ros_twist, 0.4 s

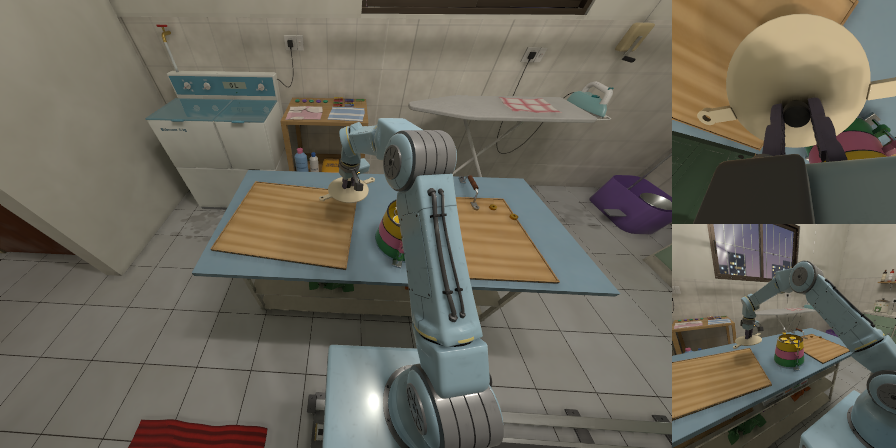R 686 180 159, 14 10 -98, 55 -83 0, 25. Base. Camera 19 188 675, 67 3 -74, 4 -100 0

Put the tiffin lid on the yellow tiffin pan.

twist: {linear: {x: -0.120, y: -0.193, z: 0.074}, angular: {x: 0.01, y: 0.00, z: 0.65}}
gripper: {position: 0.000}
cmd_vel: {linear: {x: 0.000, y: 0.000}, angular: {z: 0.000}}
